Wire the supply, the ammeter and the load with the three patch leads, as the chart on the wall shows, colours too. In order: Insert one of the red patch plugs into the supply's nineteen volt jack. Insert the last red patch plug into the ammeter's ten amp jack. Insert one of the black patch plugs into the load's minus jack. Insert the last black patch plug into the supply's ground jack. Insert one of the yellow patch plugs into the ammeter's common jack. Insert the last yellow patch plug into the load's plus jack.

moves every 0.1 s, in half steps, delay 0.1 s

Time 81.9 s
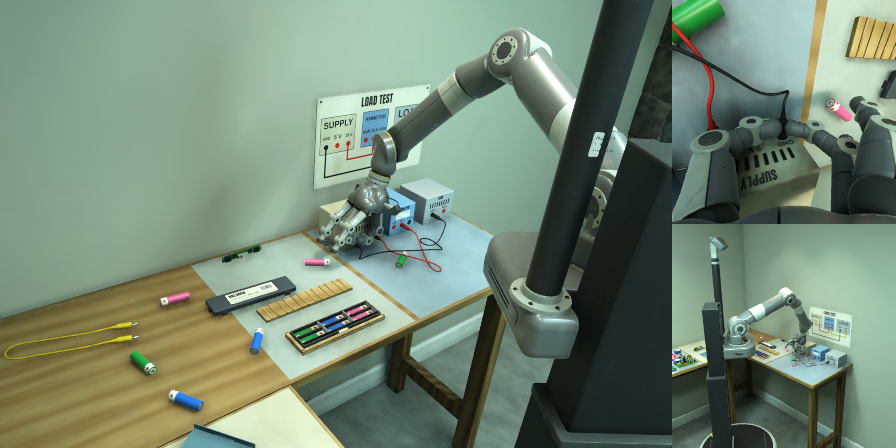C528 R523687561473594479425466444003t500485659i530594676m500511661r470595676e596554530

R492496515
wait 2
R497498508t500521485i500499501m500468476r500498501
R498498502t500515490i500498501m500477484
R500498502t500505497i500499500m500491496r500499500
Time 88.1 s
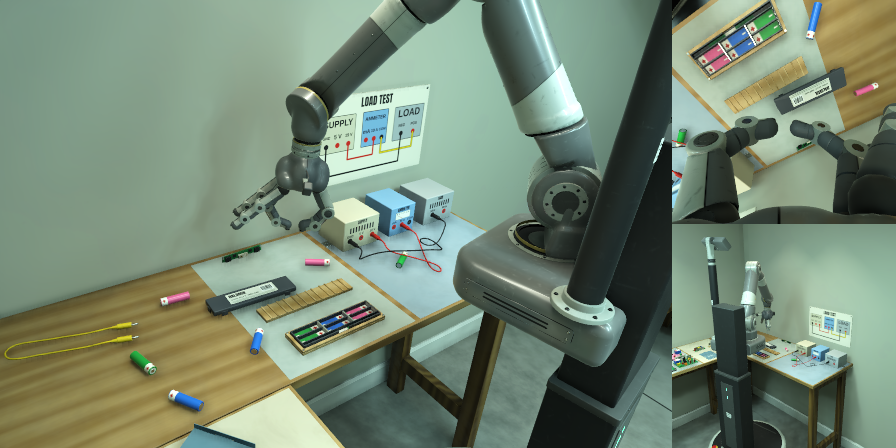C528 R485646504490599499401490490014t500480658i530625657m500518660r470625657e559510476

B514501575
B513501572
B512501567
B512501562
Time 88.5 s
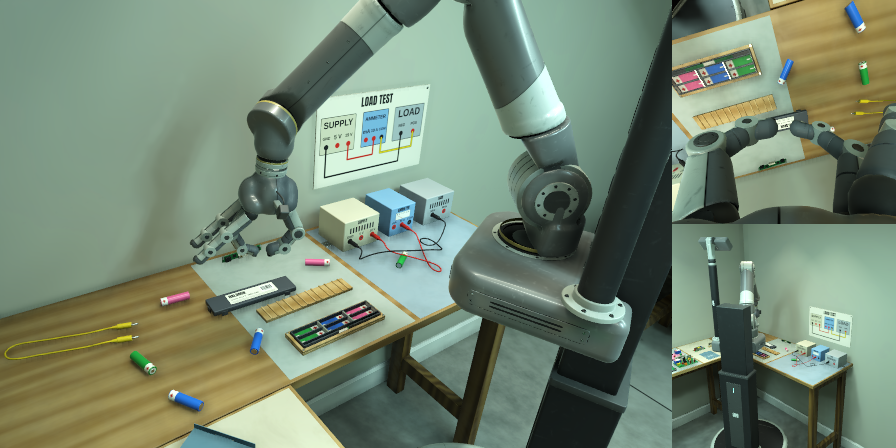C528 R471646476491600497406490467014t500480658i530625657m500518660r470625657e549510466

B511501557
R500500502 B509501552
B508501546
B507501539
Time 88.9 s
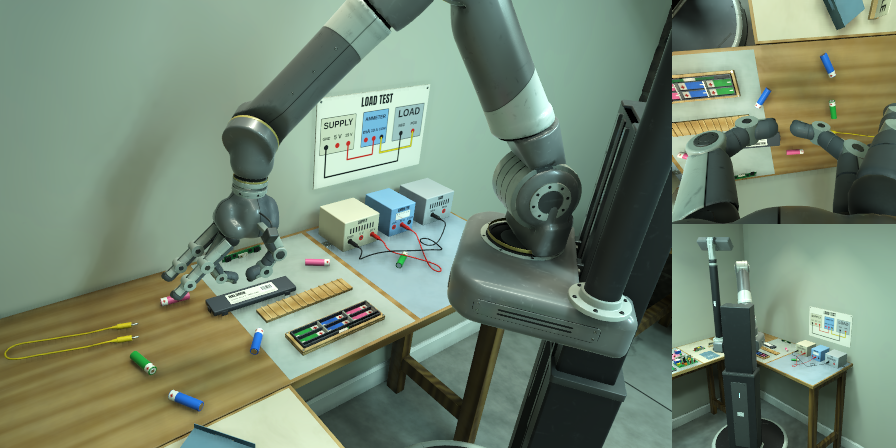C528 R464646450491600495415490449014t500480658i530625657m500518660r470625657e544510457

B506501532
R498500502 B505501525
R500500502 B503501517
R501500504 B501501509
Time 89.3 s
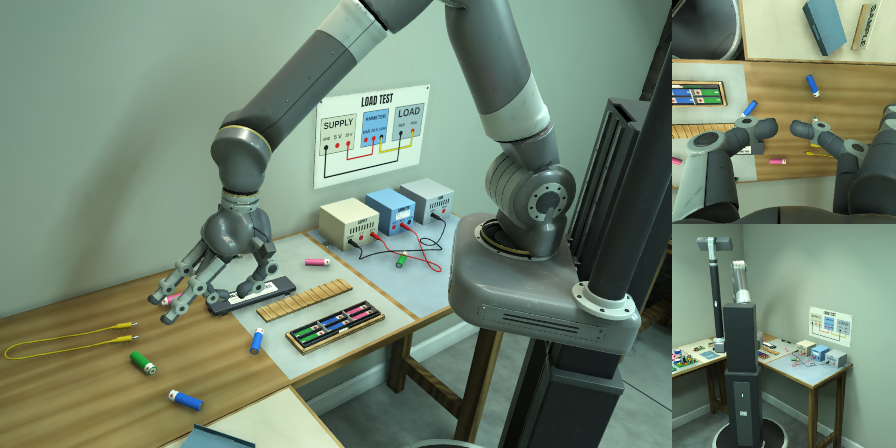C528 R463646439492599494419490442014t500480658i530625657m500518660r470625657e541510451

hold
hold
hold
R494506497500510500500
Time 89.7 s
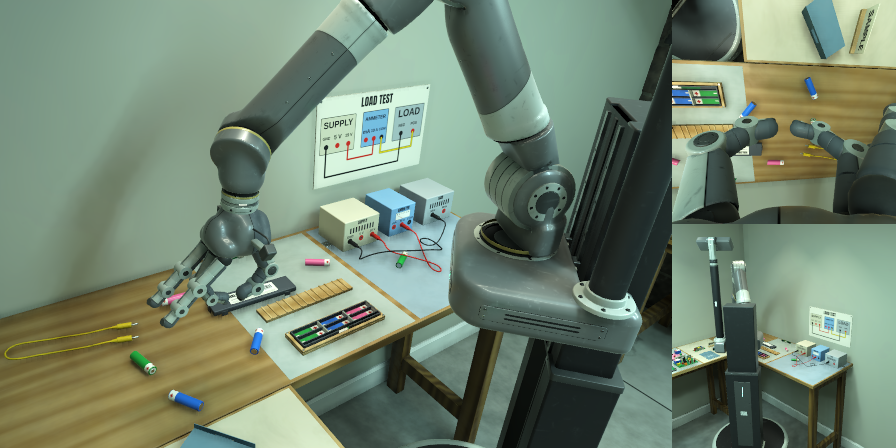C528 R463646437492599494420490440014t500480658i530625657m500518660r470625657e541510450

R485512494500522500500
R477520491500532500500
R469526492500540500500
R461528497500546500500
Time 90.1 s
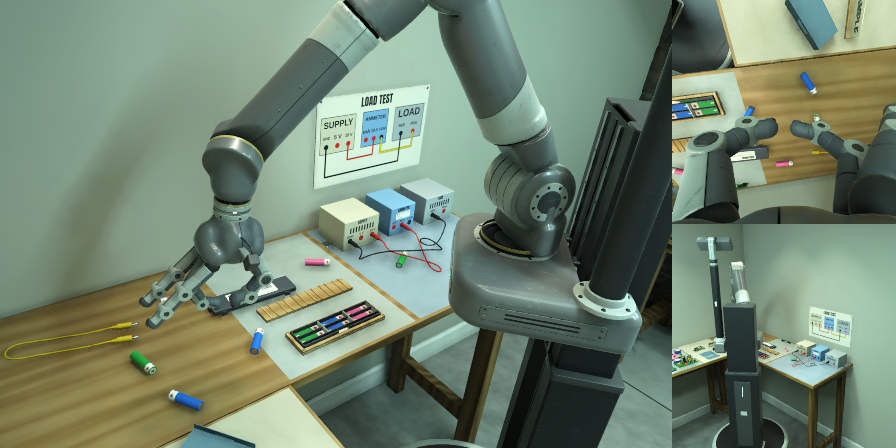C528 R459649436491600496410490457014t500480658i530625657m500518660r470625657e538512448

R456528502500548502500
R451528509500548502500
R446528516500548502500
R442528520500548502500
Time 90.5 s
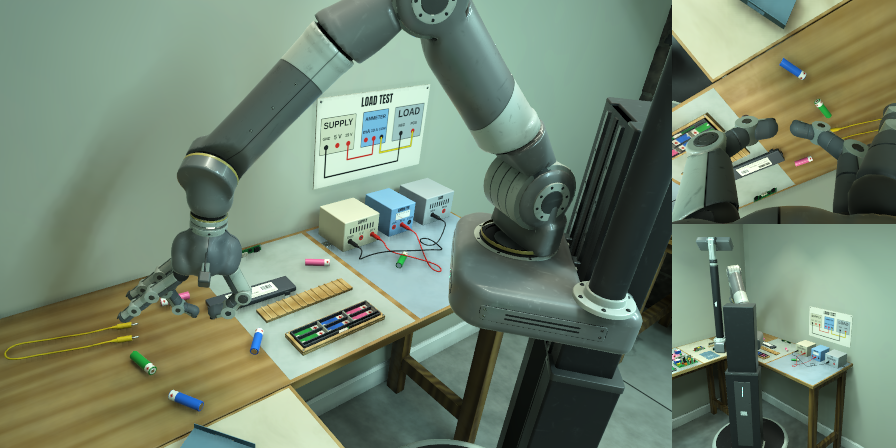C528 R449656437490600499401490493014t500480658i530625657m500518660r470625657e529519442

R441528522500548502500
R441528522498548502500
R441528522498546502500
R439528523500546502500
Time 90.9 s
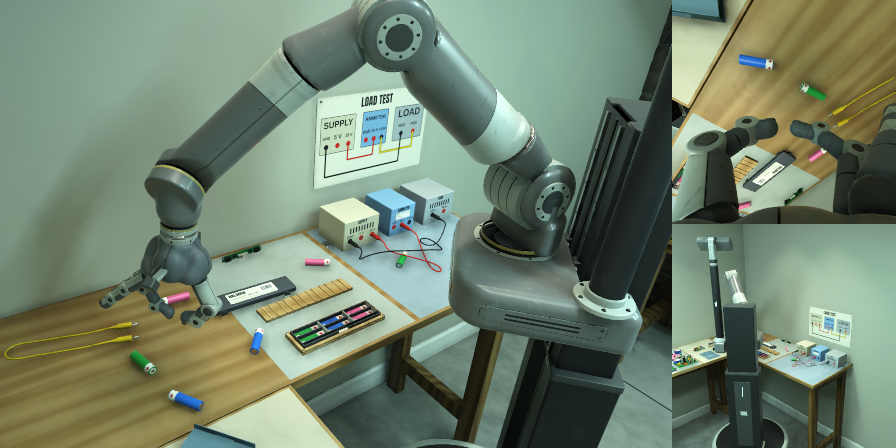C528 R437661441490599503404490526014t500480658i530625657m500518660r470625657e520529437

R439528523500548500500
R439528525500548500500
R437528529500548502500
R432530534500548502500
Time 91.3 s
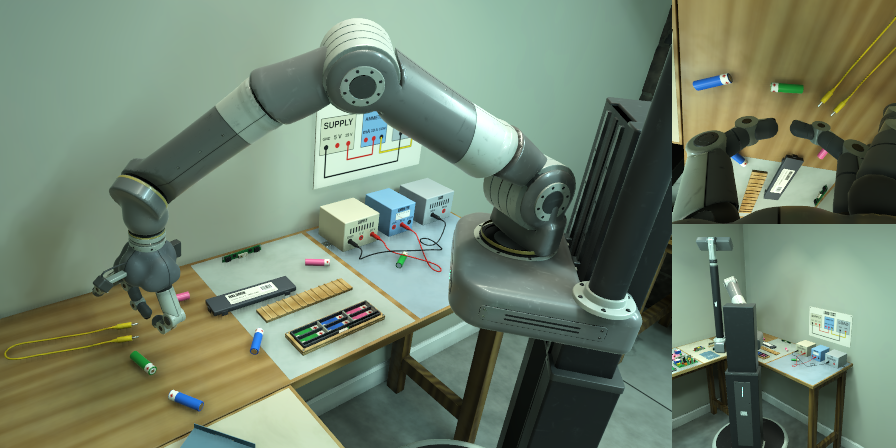C528 R421669448493600506423491563014t500480658i530625657m500518660r470625657e510543434

R427530541500546502500
R425530545500542502500
R428526546500540502500
R439522541500532502500
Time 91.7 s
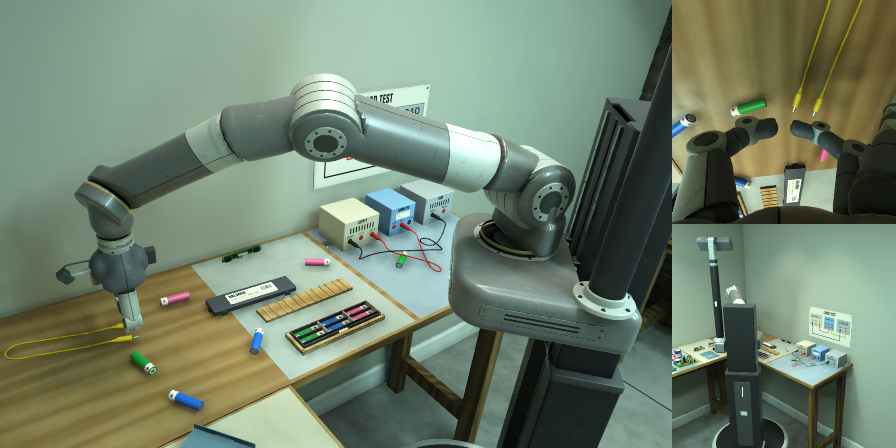C528 R405675457496600509450490586014t500480658i530625657m500518660r470625657e499563437

R454516531500524502500
R474508516501514504500
R491502505
hold
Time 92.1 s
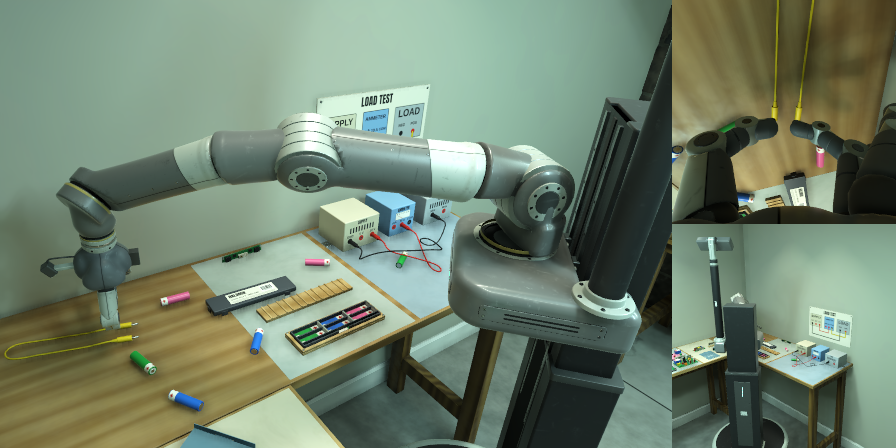C528 R397678463497599510465490593014t500480658i530625657m500518660r470625657e493580445

hold
hold
hold
hold
R504508499500506500500t500498500m500502500
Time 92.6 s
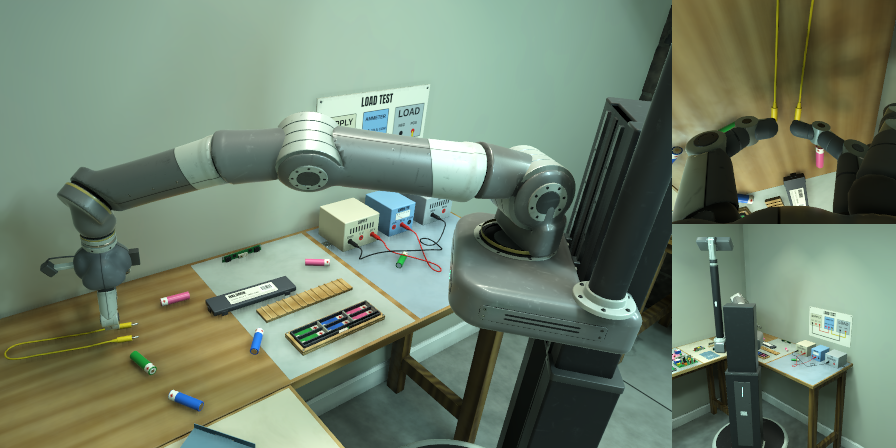C528 R397678462496599510465489593014t500480658i530625657m500518660r470625657e493579444

R508518499500512500500
R510528497500518500500
R512534496500522500500
R512540498500520500500
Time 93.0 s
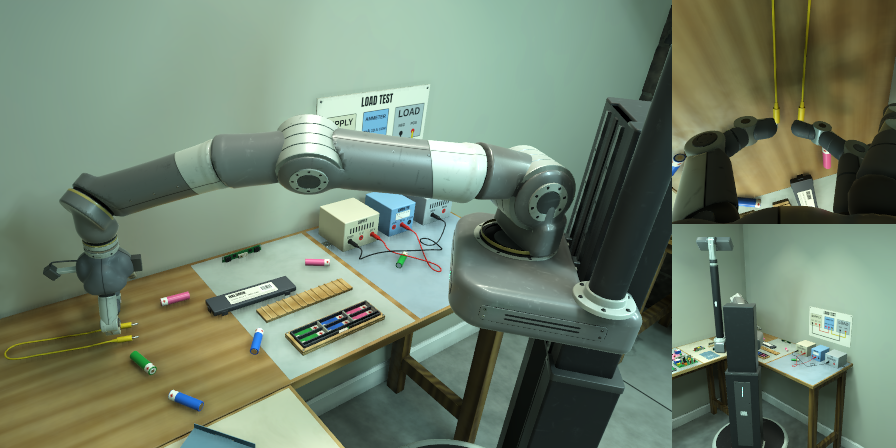C528 R398681462497599510471489595017t500479658i530625657m500519660r470625657e493581443

R510540499500516500500
R506538499
R502534500500502500500
R500520500
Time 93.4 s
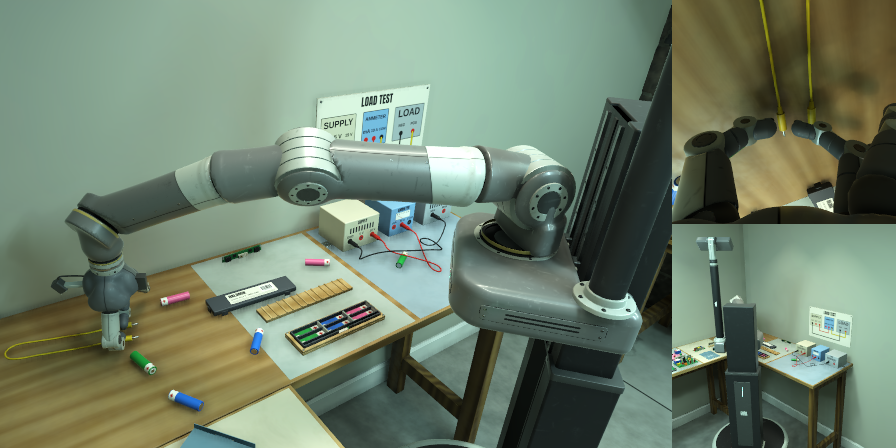C528 R401691462498599511484489598018t500479658i530625657m500520660r470625657e493585442

hold
hold
Rt500505500m500495500
Rt500506500
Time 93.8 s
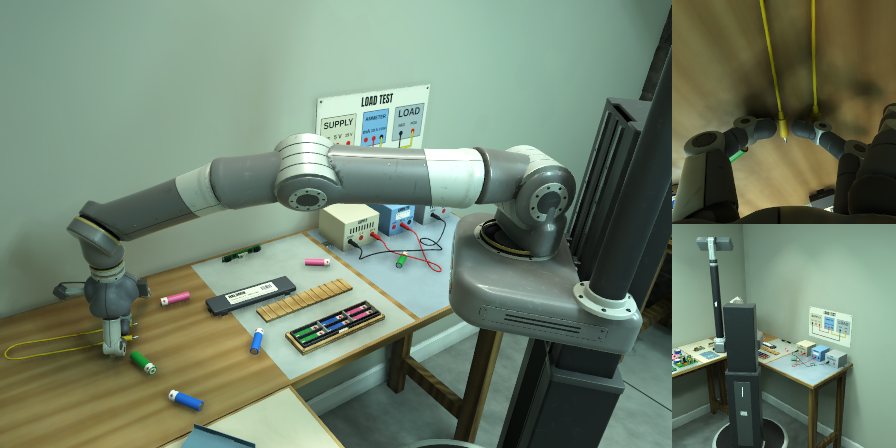C528 R401693462498599511484489598018t500479658i530625657m500520660r470625657e493587443

Rm500495500
Rt500504500m500495500
Rt500503500m500495500
Rt500500499m500498500
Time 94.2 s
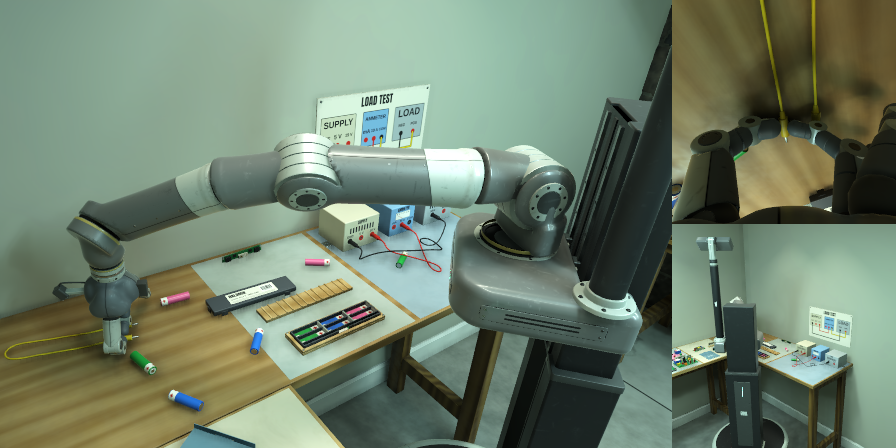C528 R401693461498599511484489598007t500484658i530625657m500514661r470625657e493587443

Ri500499501m500498498
Rt500502497i500494505m500495496r500496503
Rt500504497i500493506m500493495r500492507
R500496500i500493506m500494497r500492507
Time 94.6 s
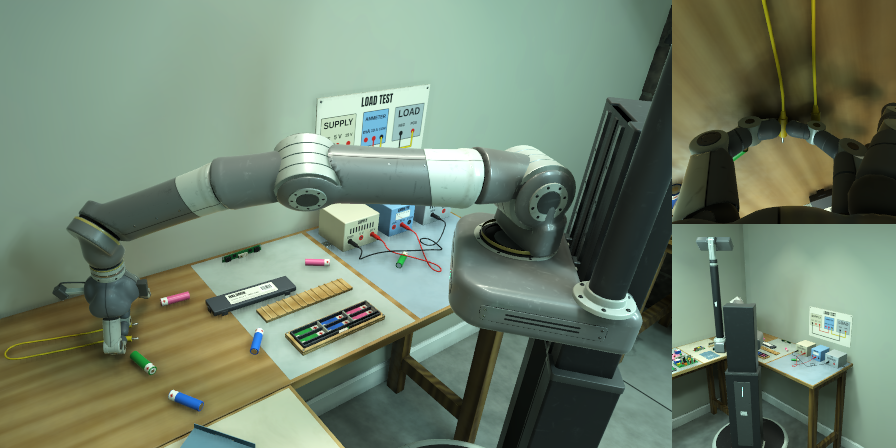C528 R401693462498599511484489598005t500484657i530622659m500512659r470622659e493587443

R500490500t500504498i500492506r500492506
R500480500i500492506r500492506
R500474500i500492506m500493497r500493505
R500472502t500505498i500492505r500492505
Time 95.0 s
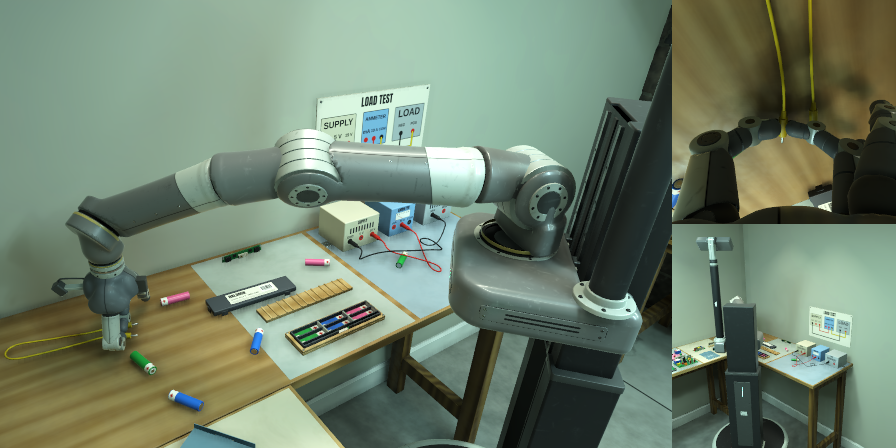C528 R401690461498599511484489598005t500484657i530613666m500512659r470613667e493586442

R500472502i500492505r500493505
R500482500i500493504r500494504
Ri500492504r500495503
Rr500500499
